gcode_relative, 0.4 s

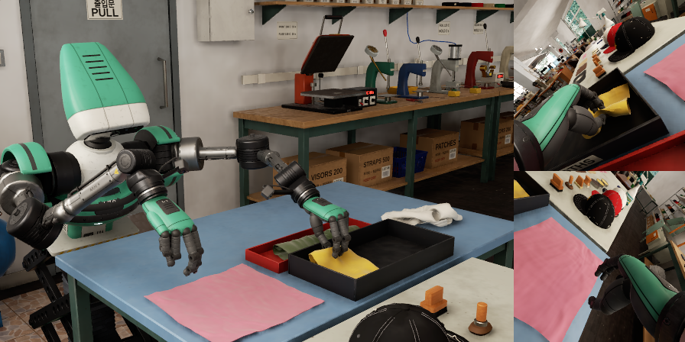R 747 -137 106, 0 1 -100, 99 12 0, 42, tips 15 18 124, 24 76 125, 6 75 125, -10 40 66, -22 39 60. L 802 247 47, 32 -1 -95, -95 -3 -32, 0, tips 16 -42 122, 23 -57 124, 6 -56 123, -10 -43 56, -22 -42 51. Base. Camera 1678 -725 555, -74 63 -23, 65 76 -1

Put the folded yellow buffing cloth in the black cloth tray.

T1 G91 G1 X0.0 Y0.0 Z0.0 A0.0 B0.0 C0.0 S42.6
T2 G91 G1 X-2.5 Y0.1 Z-4.3 A0.0 B2.2 C0.0 S0.0
